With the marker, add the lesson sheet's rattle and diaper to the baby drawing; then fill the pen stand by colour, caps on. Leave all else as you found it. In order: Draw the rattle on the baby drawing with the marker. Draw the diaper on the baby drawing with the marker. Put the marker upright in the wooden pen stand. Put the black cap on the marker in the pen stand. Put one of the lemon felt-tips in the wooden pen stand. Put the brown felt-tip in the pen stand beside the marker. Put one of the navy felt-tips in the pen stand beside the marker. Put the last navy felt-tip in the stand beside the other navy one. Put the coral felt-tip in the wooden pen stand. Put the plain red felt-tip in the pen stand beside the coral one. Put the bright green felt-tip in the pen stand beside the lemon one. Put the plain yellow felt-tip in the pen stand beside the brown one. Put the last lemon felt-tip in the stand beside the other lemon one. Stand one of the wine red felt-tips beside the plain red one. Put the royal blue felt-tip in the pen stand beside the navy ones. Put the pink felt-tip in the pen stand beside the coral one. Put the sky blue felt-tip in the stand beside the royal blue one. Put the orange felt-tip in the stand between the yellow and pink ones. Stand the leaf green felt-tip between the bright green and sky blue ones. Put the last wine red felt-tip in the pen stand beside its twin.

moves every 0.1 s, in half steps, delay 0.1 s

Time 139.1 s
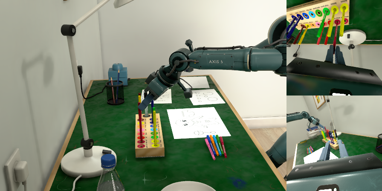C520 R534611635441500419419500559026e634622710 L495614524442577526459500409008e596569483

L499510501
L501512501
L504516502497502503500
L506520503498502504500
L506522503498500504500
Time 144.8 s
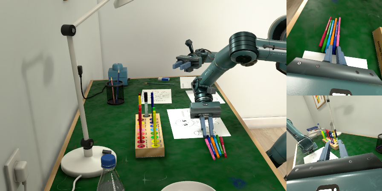C520 R534611635441500419419500559026e634622710 L553651543499564423400500501009e578570532

hold
L499494501
L499486501
L491470505506498503500
L478454515514492509500
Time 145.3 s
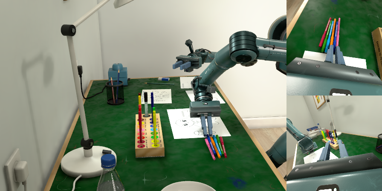C520 R534611635441500419419500559026e634622710 L553649543499565424400500501008e578568531

L460442527524484516500e510460482
L441434539535476522500e512460481
L431428543543470525500e512464475
L428426543547468530500
L431426537549468531500
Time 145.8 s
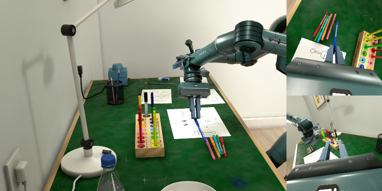C520 R534611635441500419419500559026e634622710 L539632552498584446403484479008e581558525

L435428533549468531500
L438430528549468531500
L444434525549468531500e518480458
L448436521549468531500e521480453
L454440518549468531500
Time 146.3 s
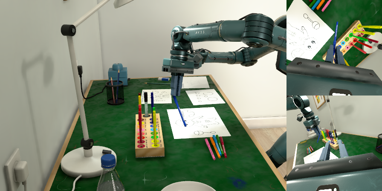C520 R534611635441500419419500559026e634622710 L523613560481597486422476442008e585553514

L459450511549468531500
L463464505550468533500
L465486492549470531500
L465514475546472528500
L471528469538476522500e522530441
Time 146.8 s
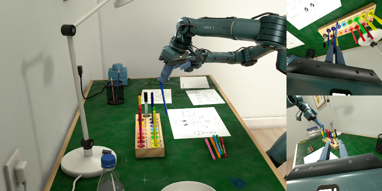C520 R534611635441500419419500559026e634622709 L511605560450584521451492413008e591556496

L481528474525484515500e517518462
L489516486513492507500e509512480
L496508493
hold
hold
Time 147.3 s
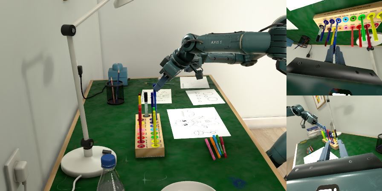C520 R534611635441500419419500559026e634622710 L509609556443578527458500409008e594559490

L493512498
L487524498
L489526500
L493516501
L496512501
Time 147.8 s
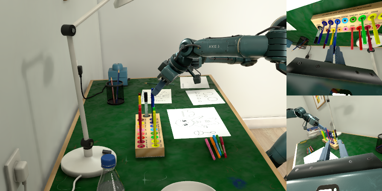C520 R534611635441500419419500559026e634622710 L506613556443578526458500409008e592562491

L496510501
L497510500
L499510501
L501512501500500503500
L506514503498500504500
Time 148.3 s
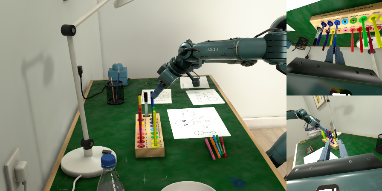C520 R534611635441500419419500559026e634622710 L506616556442577526458499409008e592563492

L506518503497500506500
L506520503
L504524502499500501500
L503522500e497502503
L501514501
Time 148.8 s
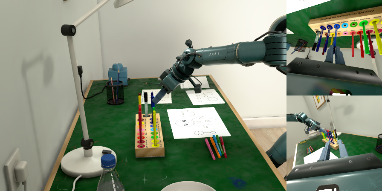C520 R534611635441500419419500559026e634622710 L507622557440576525458497409008e591564492

hold
hold
L499500499500500500510
L499500499500500500506
hold
L500500500
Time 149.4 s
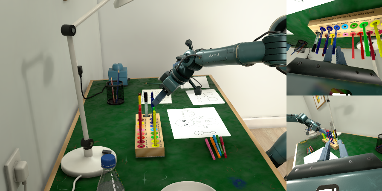C520 R534611635441500419419500559026e634622709 L507622557440576525458497409014e591564492

hold
L506492497
L513484493499502499500
L523476489492506494500
L533474488485510490500
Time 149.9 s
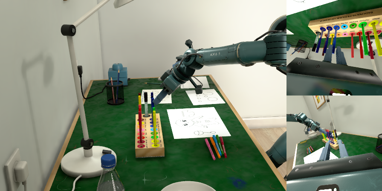C520 R534611635441500419419500559026e634622709 L510619555442578524456495410014e593562490

L540482487472516482500
L543498487460524475500
L547512492454528469500
L553522495452530466500e479476550
L555528495452530466500e477478557
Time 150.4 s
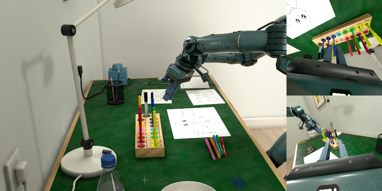C520 R534611635441500419419500559026e634622709 L520619553462592507438480424014e591556497

L554530496450530467500e477486560
L555532497450530467500e475494564
L557532499452530466500e475498567
L555532497452530466500e477502569
L555532497452530466500
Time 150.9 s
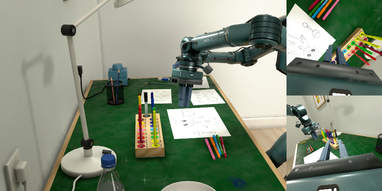C520 R534611635441500419419500559026e634622710 L537628552491593466411477460014e585555514

L554530499451530469500
L552532497451530469500
L545538493454528469500
L534544490458526470500
L519540488470520479500
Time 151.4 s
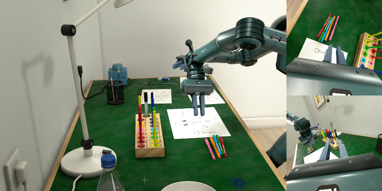C520 R534611635441500419419500559026e634622709 L548636550501574433401492490014e580562532

L509532489481512488500e495524532
L503516492492506494500
L501506499497502497500
hold
hold
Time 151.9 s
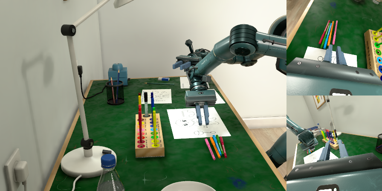C520 R534611635441500419419500559026e634622710 L550641549502564423400500498014e579565536

L499504493
L499510484
L501520475
L503526465
L501530460
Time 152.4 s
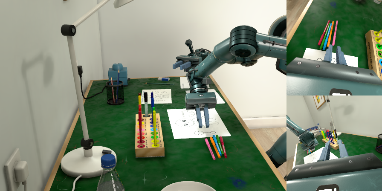C520 R534611635441500419419500559026e634622710 L550644545502564423400500498014e578567533

L501528463
L501522469
L501516477
L500510486e499512482
L500506492e499514482
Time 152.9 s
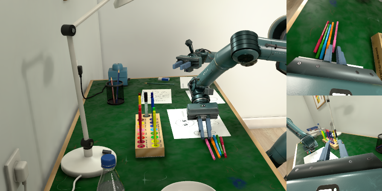C520 R534611635441500419419500559026e634622710 L550651536501564423400500498014e578570527

Le499510490
hold
L500500500
hold
L500500500500498500486
hold
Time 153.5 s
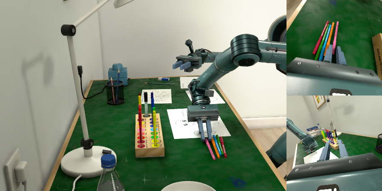C520 R534611635441500419419500559026e634622709 L551651536502564423400500498014e578571526

L500500500500500500500
hold
L500498500
L500490500
L497480503501498501500
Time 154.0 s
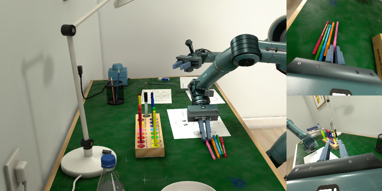C520 R534611635441500419419500559026e634622709 L550651536502564423400500498008e578570526

L483462511510494507500
L465446522521488513500
L445434535533478521500
L431430543542472527500
L425430543546470531500e515466475
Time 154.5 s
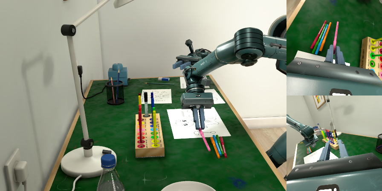C520 R534611635441500419419500559026e634622709 L542637541502578437402490484008e580563521

L427432539548468534500e515470472
L432432533548468534500e515476467
L437434529550468533500e515482461
L443438524550468533500e517486454
L449442518550468533500e520490448
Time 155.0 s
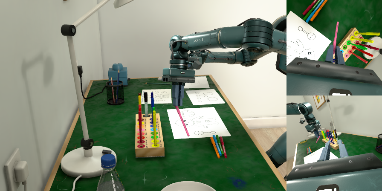C520 R534611635441500419419500559026e634622710 L522618551485597480420477445008e584557512

L453448517550468533500e523494446
L457452513548468534500
L455462504547468533500
L448476494549470531500
L434496480544472530500
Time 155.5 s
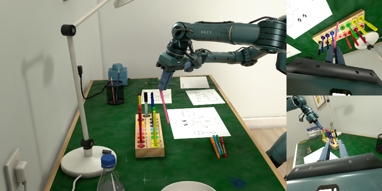C520 R534611635441500419419500559026e634622709 L511607554460591512444486418008e590558497

L426508468539476527500
L440512471525484518500e501530483
L462510480511492509500e497514497
L482506492e496506504
L494504497501500501500e499502501
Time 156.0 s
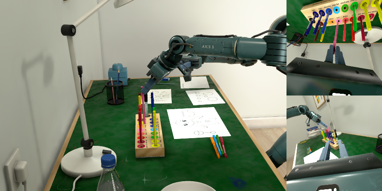C520 R534611635441500419419500559026e634622709 L496608548442578526459500409008e590565493

hold
hold
hold
L500500500
L499506501
L497518503
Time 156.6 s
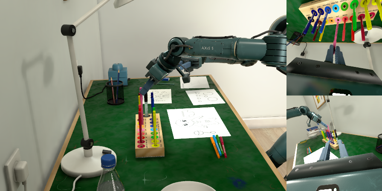C520 R534611635441500419419500559026e634622710 L496608548442577526458500409008e590565493

L497524503
L496520501
L494516503
L494512503
L496508501
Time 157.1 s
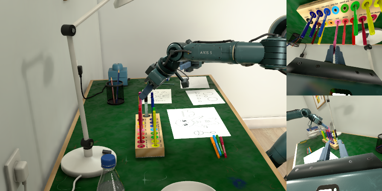C520 R534611635441500419419500559026e634622710 L495613548442577526458500409008e589567494

L497508500
L499510501
L501514501497500500500
L503518503
L503520503
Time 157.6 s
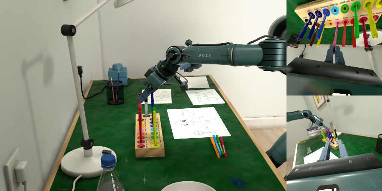C520 R534611635441500419419500559026e634622710 L495617549442577525458499409008e589568494

L501522501
L501522499
L501518499
L500510500
L500502500499500501500
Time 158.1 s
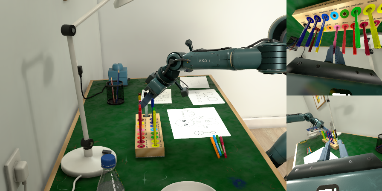C520 R534611635441500419419500559026e634622710 L495621549442577525459499409008e588570494

hold
L500500500500500500500
hold
L501500501500500500510
L500498500500500500506
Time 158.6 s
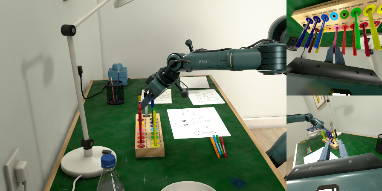C520 R534611635441500419419500559026e634622710 L495622549442577525458498409008e588570494

hold
hold
L504496499
L510488496
L524476494496502498500e513474488
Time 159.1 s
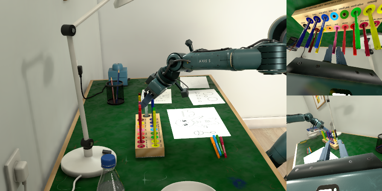C520 R534611635441500419419500559026e634622710 L496620548442577525458498409014e589570493

L547466494490506493500
L568462499482512487500
L585470505471520481500
L592486510460526475500
L589506513454530469500e495462530
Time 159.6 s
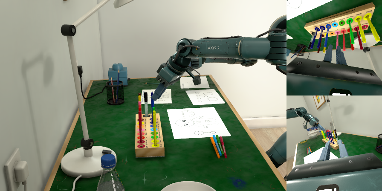C520 R534611635441500419419500559026e634622710 L515613549456588514445486417014e593560491

L582524514453532467500e484468545
L577536515450534467500
L575540515449534466500
L573542516449534466500
L572542515447534467500
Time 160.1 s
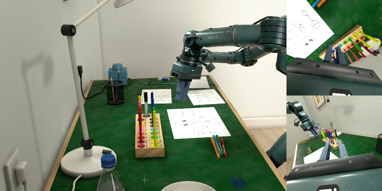C520 R534611635441500419419500559026e634622710 L535621552483597480418475448014e588555505

L572542515447532467500e472498584
L572540515450532467500e475504587
L572540518450532467500e476516588
L566544515451532469500e479528588
L554550507454532469500e483536584
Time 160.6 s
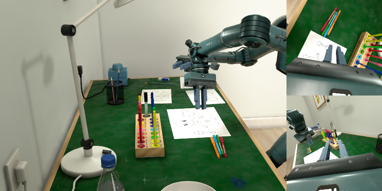C520 R534611635441500419419500559026e634622709 L554633557498579439402487486014e581558528

L535548497461526473500
L519540491472518482500
L509526492486510491500
hold
L499502499
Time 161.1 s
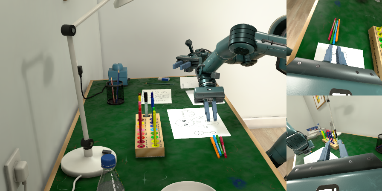C520 R534611635441500419419500559026e634622710 L559641555498564424400500502014e579565539

L497500500500500500500
hold
hold
L500508494
L500518486
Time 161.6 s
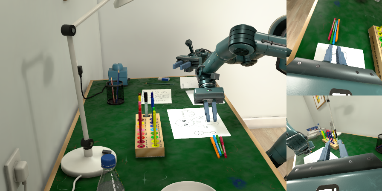C520 R534611635441500419419500559026e634622710 L559642555498564423400500502014e579566538

L499532479
L498540472
L498534469
L498526469
L498514469
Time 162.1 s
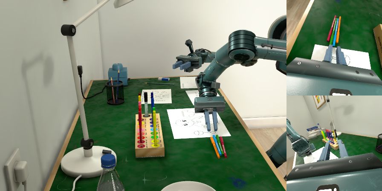C520 R534611635441500419419500559026e634622710 L558650548498564423400500502014e578570534

L498504469
L499498476
L501498483
L500500492
hold
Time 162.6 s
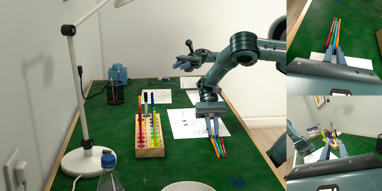C520 R534611635441500419419500559026e634622710 L558651542498564424400500502014e578569529

hold
hold
L500500500500500500486
hold
hold
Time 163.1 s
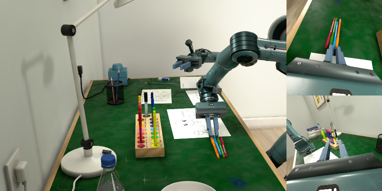C520 R534611635441500419419500559026e634622710 L558651542498564424400500502009e578569529

hold
L500496500
L499486501e503486503
L490470504506496503500e504476499
L476454512513490507500
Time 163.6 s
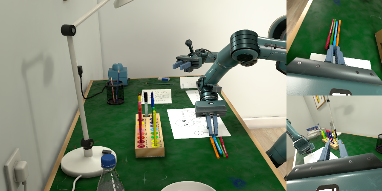C520 R534611635441500419419500559026e634622710 L557648542498565424400499501008e579566529

L455440523524484516500
L435432531535476522500
L425430534543472528500
L423428532547470530500
L424424527549468531500e518468461
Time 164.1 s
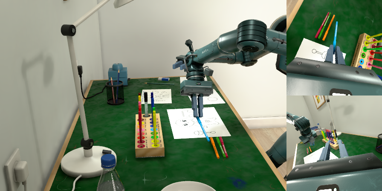C520 R534611635441500419419500559026e634622710 L539628551495588453406481473008e582558520

L427426522549468531500
L432428518549468531500
L436434514549468531500
L440436509550466533500
L447440505550468533500e524494444
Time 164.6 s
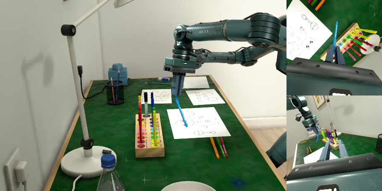C520 R534611635441500419419500559026e634622709 L522609555476597493427477436008e587553508

L452450501550468533500e527498441
L455464496550468530500e527508439
L458486485549470528500
L464514471546472528500
L471528467536476524500
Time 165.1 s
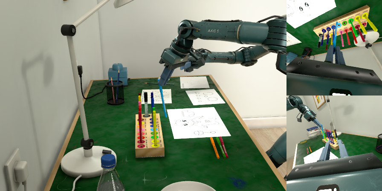C520 R534611635441500419419500559026e634622709 L511606550448582523453495412008e594557491

L480528472524484516500
L489518486514492509500
hold
hold
L500500500
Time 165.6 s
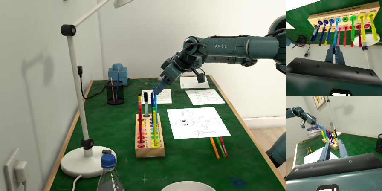C520 R534611635441500419419500559026e634622709 L509608548442577527458500409008e597562485

hold
L496508498
L492520497
L489524497
L492520500
L494514503
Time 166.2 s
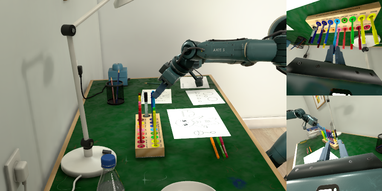C520 R534611635441500419419500559026e634622709 L507613547442577527458500409008e596564486

L496512501
L497510500
L497508500
L500510503499500501500
L504514504497500503500
